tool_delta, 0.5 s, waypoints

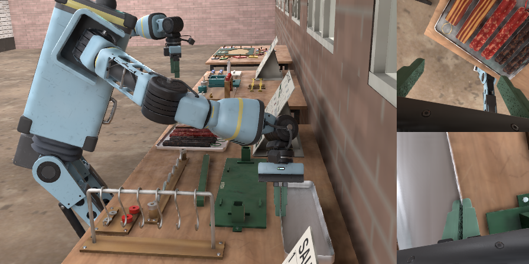R 186 512 983, -6 91 -41, -99 -1 13, 3. L -115 300 1929, -1 100 2, 20 2 -98, 110. Base. Camera 576, -1 29 96, 100 4 0

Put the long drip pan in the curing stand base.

R361587407500500501497 L500500500 B500500500
